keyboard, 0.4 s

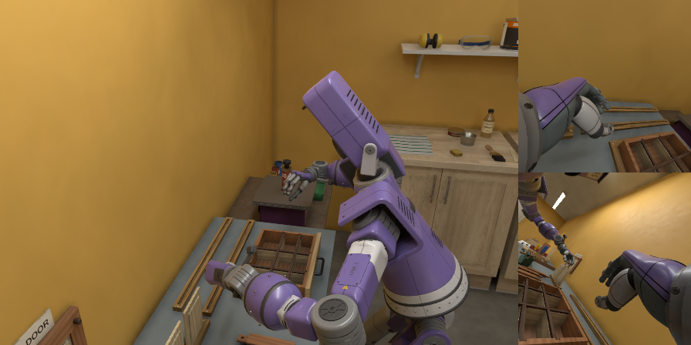R 109 799 1497, -56 57 -60, -39 -82 -42, 28, tips 15 25 124, 23 68 125, 6 68 125, -10 40 66. L -106 799 1040, 19 58 80, 97 0 -23, 28, tips 15 -25 124, 24 -69 126, 6 -68 125, -10 -40 66. Base. Camera 1005, -1 42 91, 100 1 0

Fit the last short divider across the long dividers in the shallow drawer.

esc
